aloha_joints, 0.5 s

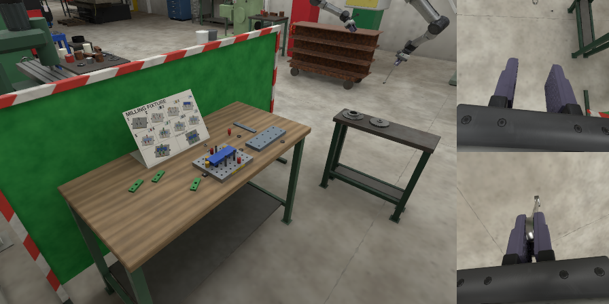R joints 22 52 -76 94 69 -55 37, 267 -269 987, -27 28 -92, 3 96 28, 7. L joints 23 70 -66 121 102 -35 109, 300 223 1192, 0 -76 -65, -100 0 0, 36. Torso joints 726. Base. Camera -2423 -1284 1739, 50 65 -57, 79 -62 -1
[0.400, 1.230, -1.156, 2.112, 1.773, -0.612, 1.906, 0.38, 0.390, 0.902, -1.329, 1.649, 1.204, -0.955, 0.639, 0.08, 0.726, 0.000, 0.000, 0.000]

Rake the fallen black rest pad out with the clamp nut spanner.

[0.400, 1.230, -1.156, 2.111, 1.773, -0.612, 1.905, 0.38, 0.017, 1.190, -1.130, 1.545, 1.110, -0.777, 0.279, 0.00, 0.727, 0.000, 0.000, 0.000]
